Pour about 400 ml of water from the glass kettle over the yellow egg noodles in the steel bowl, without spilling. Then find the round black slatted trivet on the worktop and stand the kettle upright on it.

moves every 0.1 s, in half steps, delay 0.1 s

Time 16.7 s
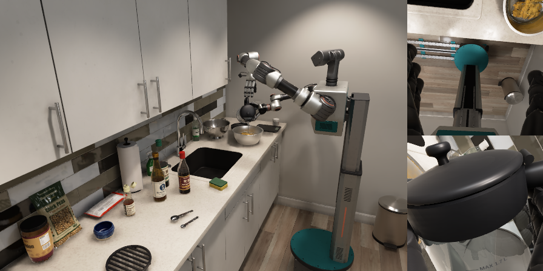C520 R587661836402518496483417553126t500423644i523561647m500568647r477575645e723624845 L579603749500600500544500590126t500576645i523426647m500426647r477426647e583559667

hold
hold
hold
hold
hold
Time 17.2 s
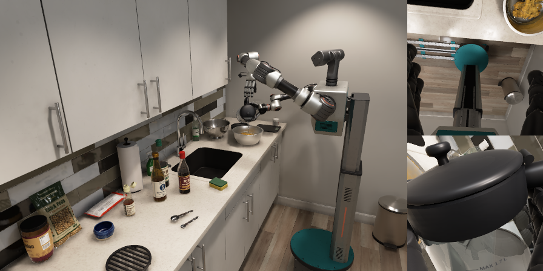C520 R587661836402518496483417553126t500423644i523561647m500568647r477575645e723624845 L579603749500600500544500590126t500576645i523426647m500426647r477426647e583559667

hold
hold
R502490497
hold
hold
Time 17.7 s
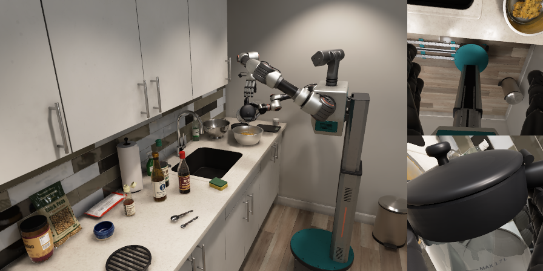C520 R587661836402518496483417553126t500423644i523561647m500568647r477575645e723624845 L579603749500600500544500590126t500576645i523426647m500426647r477426647e583559667

R502490497507500501500
R503490500502500501500
R503488502496500502500
R505488507490500503500
R504486511485500503500
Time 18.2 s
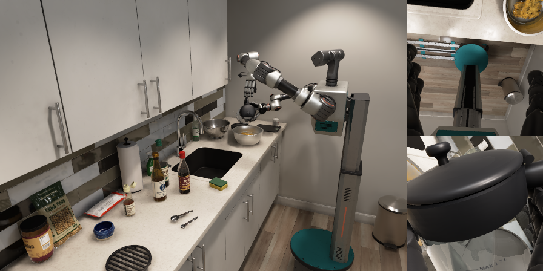C520 R587661837402517495483422561126t500423644i523561647m500568647r477575645e723622845 L579603749500600500544500590126t500576645i523426647m500426647r477426647e583559667

R504486511483500502500
R504484511483500502500
R503480515482498503500
R501474518482498503500
R498474529480500502500
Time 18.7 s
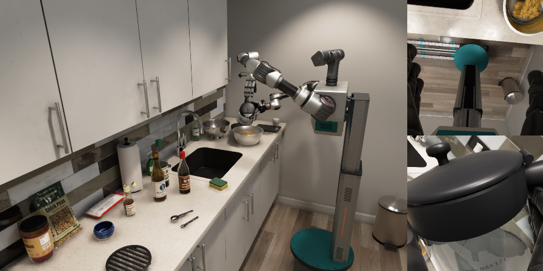C520 R587658841401514490484440578126t500423644i523561647m500568647r477576645e721616846 L579603749500600500544500590126t500576645i523426647m500426647r477426647e583559667

R497478539480500502500
R500478538479500504500
R505476535478500503500
R510474529478500503500
R517472521478500503500
